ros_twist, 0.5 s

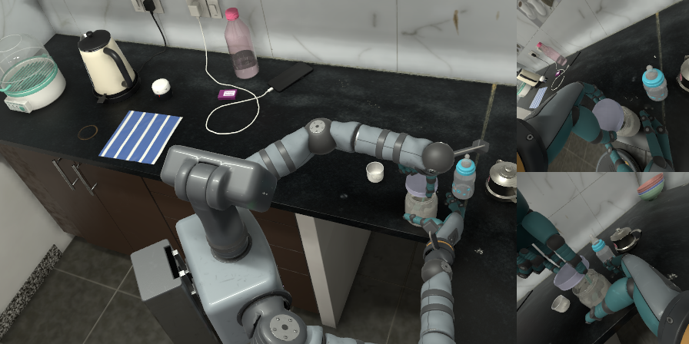R 536 69 937, 0 94 -34, 100 0 -1, 96, tips 15 -12 123, 21 106 124, 4 106 125, -13 107 122, -28 101 104. L 536 105 1007, 0 1 -100, -17 -99 -1, 66, tips 15 -4 124, 23 -85 125, 7 -86 125, -10 -43 56, -22 -42 51. Camera 52 -622 2060, 10 67 -74, 92 -35 -19

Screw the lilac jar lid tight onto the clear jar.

right_twist: {linear: {x: 0.000, y: 0.062, z: -0.023}, angular: {x: 0.00, y: 0.00, z: 0.00}}
right_gripper: {position: 0.096}
right_thumb: {thumb_x: 0.000, thumb_y: 0.000, thumb_z: 0.000}
right_index: {index_x: 0.000, index_y: 0.000, index_z: 0.000}
right_middle: {middle_x: 0.000, middle_y: 0.000, middle_z: 0.000}
right_ring: {ring_x: 0.000, ring_y: 0.000, ring_z: 0.000}
right_little: {little_x: 0.000, little_y: 0.000, little_z: 0.000}
left_twist: {linear: {x: 0.000, y: 0.000, z: -0.046}, angular: {x: 0.00, y: 0.00, z: 0.00}}
left_gripper: {position: 0.050}
left_thumb: {thumb_x: 0.002, thumb_y: -0.009, thumb_z: -0.004}
left_index: {index_x: -0.001, index_y: 0.005, index_z: -0.001}
left_middle: {middle_x: -0.001, middle_y: 0.005, middle_z: 0.000}
left_ring: {ring_x: 0.000, ring_y: 0.000, ring_z: 0.000}
left_little: {little_x: 0.000, little_y: 0.000, little_z: 0.000}
